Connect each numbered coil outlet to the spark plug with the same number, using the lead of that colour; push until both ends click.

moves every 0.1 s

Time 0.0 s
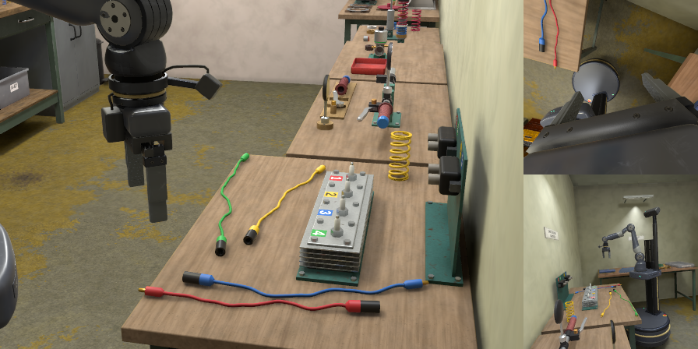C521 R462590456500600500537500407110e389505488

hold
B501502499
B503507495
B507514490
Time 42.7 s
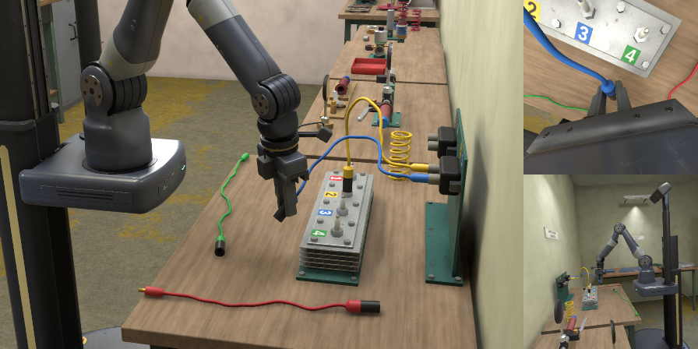C521 R513639558513598512546505411020e462518584

R528483519510497484500
R528483520510496483500
R528483520509496483500
R528483520509496483500
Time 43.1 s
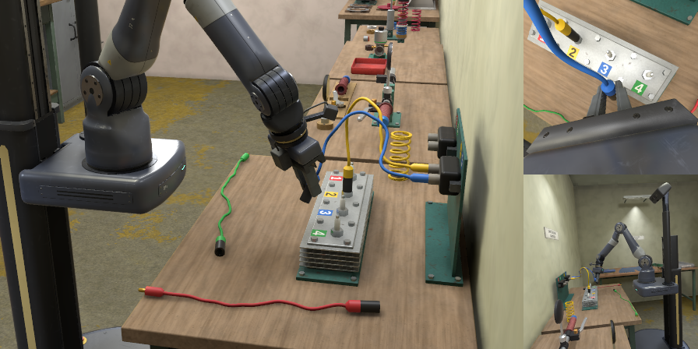C521 R526632566535590526552504415020e460517585

R528485518509496483500
R526489516510496483500
R523494512510496483500
R520499508509497484500
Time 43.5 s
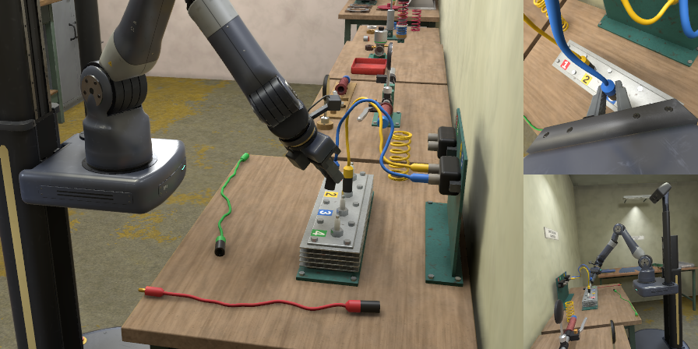C521 R537629573554574540558502419020e463519582

R517502506508497486500
R512502504506497489500
R507501502503498493500
R503501501502499497500
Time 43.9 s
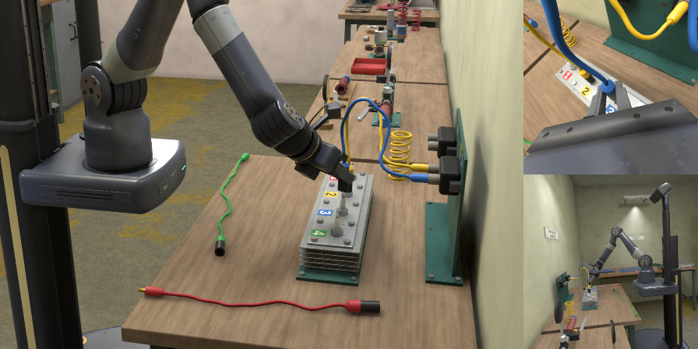C521 R541630574562563547561499421020e467524577

R501500501501500499500
hold
hold
hold
R499503500
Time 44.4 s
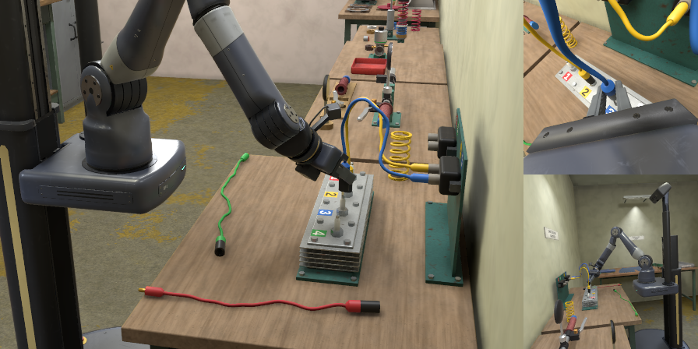C521 R542630574562562548561500421020e467524577

R498506499
R499509499
R499512499
R499513500
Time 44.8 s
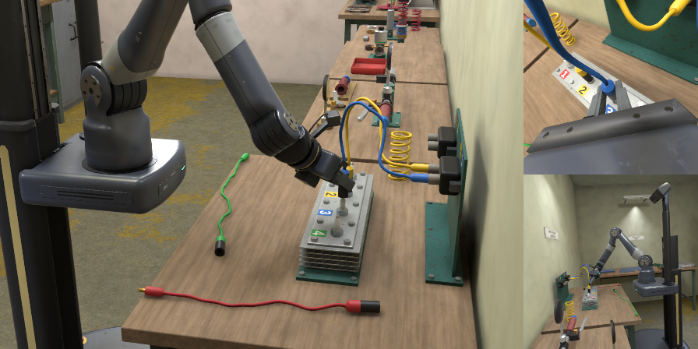C521 R542634574562562548561500421020e469527575

R499513500
R499513500
R500514500
R500515501499500502500
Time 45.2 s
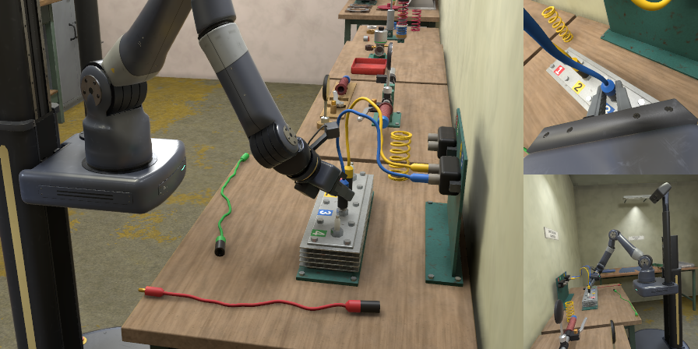C521 R541639574563561548561499421020e471530572

R499517501
R500518501499501503500
R500518501498501503500
hold
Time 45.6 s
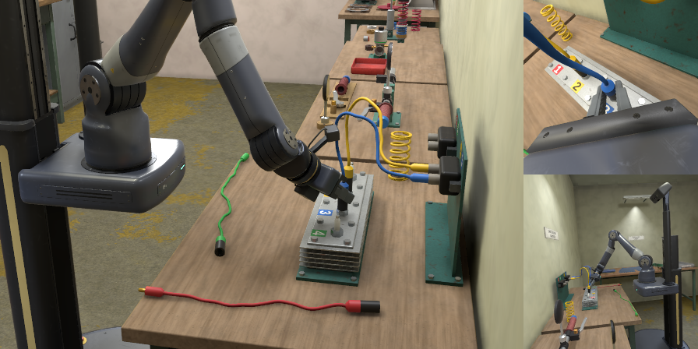C521 R542640574562562548561500421020e472531572

hold
R499511501499500502500
R499505501500500500500
R499501501
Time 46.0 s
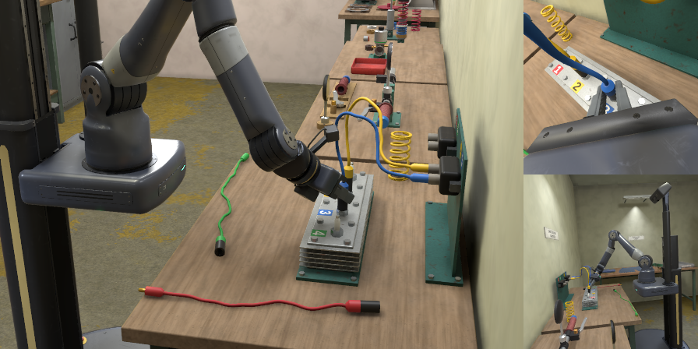C521 R541640574563561548561500421020e472531572

R499499500
hold
hold
R499499500500500500512
hold
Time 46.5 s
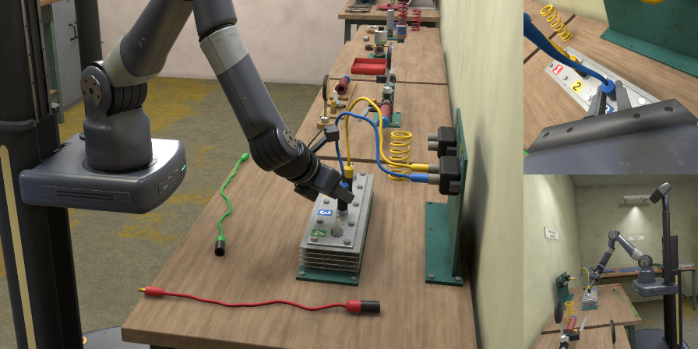C521 R542640574563562548561500421022e472531572

hold
hold
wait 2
R497498499
R493497496
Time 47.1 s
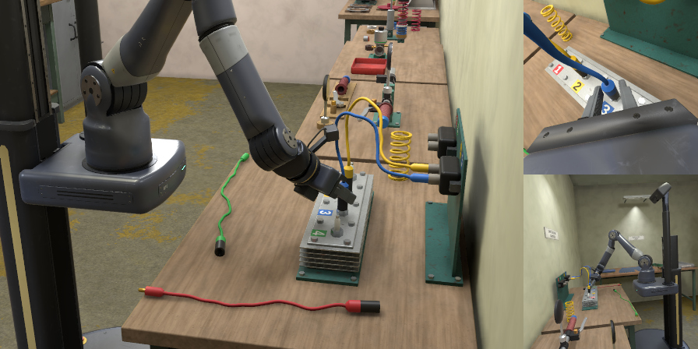C521 R541639573563562548561500421032e471530572

R486494490
R478491485
R470490487500499501500
R466491493499498501500
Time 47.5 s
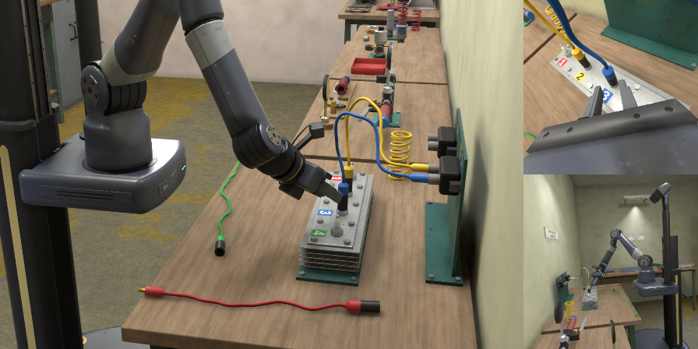C521 R532636568562562548561500421032e465527570

R464494509498496501500
R462499524497495502503
R462502535497494502500
R461503540497493503500
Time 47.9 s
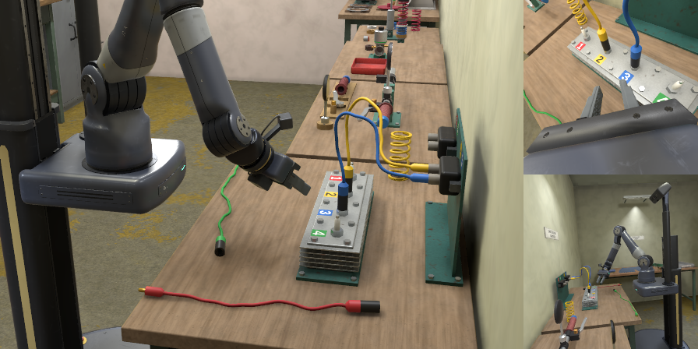C521 R516635577558565549566498425035e458521574

R461503542496493503500
R462503542496493503500
R465504543497492503500
R470505545497492502500
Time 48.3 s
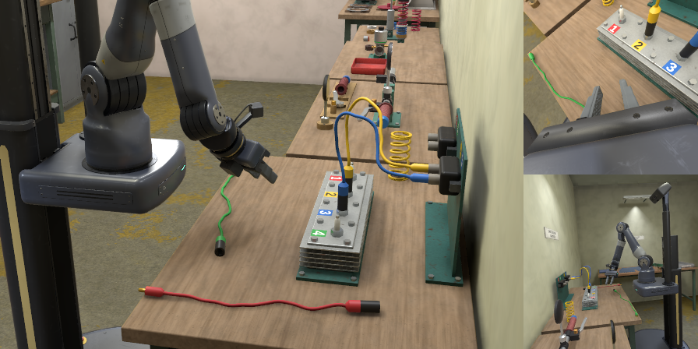C521 R500637595549570551574497433035e454515581

R479506548496493502500
R486507551496493503500
R491508553497493503500
R494508554497493503500
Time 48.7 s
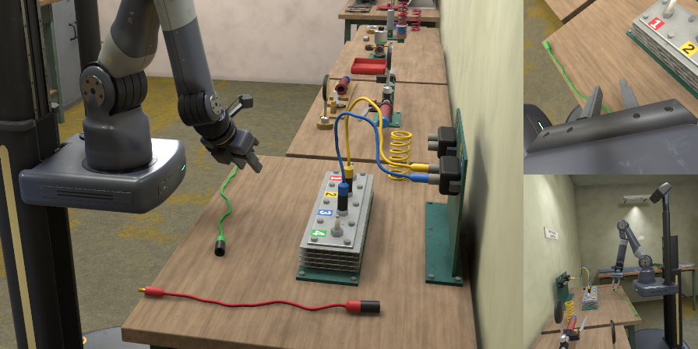C521 R494640617541575552581497441035e458513592

R495508555497493502500
R495508554497493502500
R495508553497493503500
R496508554497493502500
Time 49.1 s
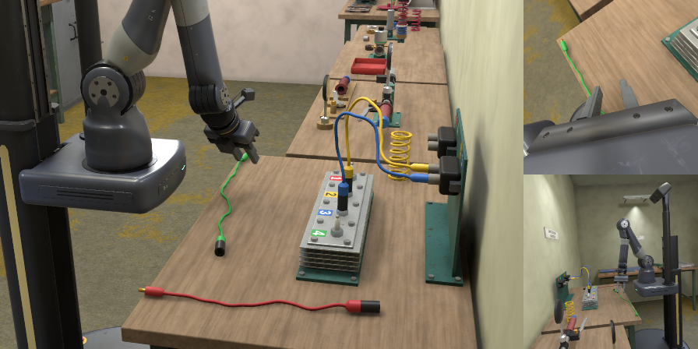C521 R491644641532579552586497450035e465514610

R496507554497494502500
R496507554497494502500
R496507554497493502500
R497508555497493502500
